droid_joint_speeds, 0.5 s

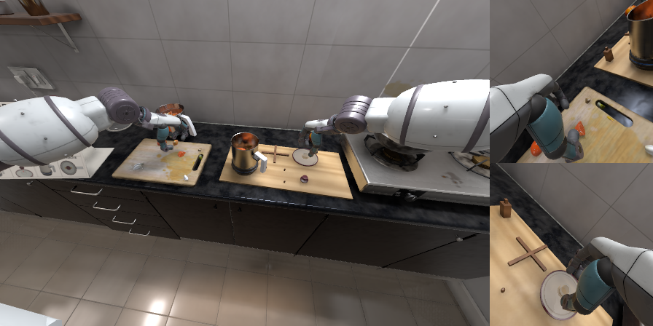R joints 130 47 -120 105 63 -41 53, 784 -163 75, 0 0 -100, 94 35 0, 46, tips 21 25 153, 34 91 154, 9 91 155. L joints 79 75 -56 111 70 -55 17, 694 394 91, 0 -1 -100, -94 33 0, 30, tips 24 -23 135, 24 -94 137, 9 -54 93. Torso joints 442. Base. Head 10 47. Camera 212 14 547, 67 12 -73, 17 -99 0

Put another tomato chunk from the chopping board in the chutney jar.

[0.00, 0.00, 0.00, 0.00, 0.00, 0.00, 0.00, 0.61, 0.000, 0.000, 0.000, 0.000, 0.000, 0.000, 0.000, 0.000, 0.000, -0.02, 0.01, 0.00, -0.01, -0.02, 0.02, 0.03, 0.75, 0.000, 0.000, 0.000, 0.000, 0.000, 0.000, 0.000, 0.000, 0.000, 0.000, 0.000, 0.000, 0.000, 0.00, 0.00]
